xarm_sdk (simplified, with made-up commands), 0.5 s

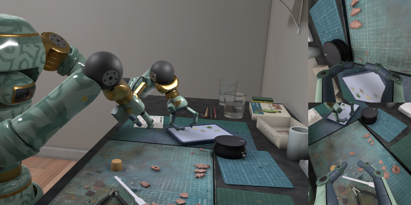R 482 13 882, 18 64 -74, 96 -28 0, 17, tips 0 -26 96, 0 1 97. L 504 217 817, 47 5 -88, -88 -8 -47, 14, tips 0 13 84, 0 -12 85. Camera 746 -514 1081, -42 88 -24, 90 43 2
right.set_servo_cartesian([481.5, 12.5, 882.4, -179.6, -42.0, 73.6])
right.set_gripper_position(169)
right.move_thumb(0.0, -26.4, 96.1)
right.move_index(0.0, 1.1, 97.1)
left.set_servo_cartesian([504.1, 216.9, 817.2, -152.1, 0.1, -84.5])
left.set_gripper_position(146)
left.move_thumb(0.0, 12.8, 84.4)
left.move_index(0.0, -12.4, 84.7)

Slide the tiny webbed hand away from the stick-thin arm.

right.set_servo_cartesian([480.4, 12.2, 877.8, -179.7, -42.0, 73.6])
right.set_gripper_position(78)
right.move_thumb(0.0, -17.0, 96.2)
right.move_index(0.0, 0.9, 97.1)
left.set_servo_cartesian([503.5, 216.8, 812.3, -152.0, 0.1, -84.5])
left.move_thumb(0.0, 12.7, 84.4)
left.move_index(0.0, -12.6, 84.8)
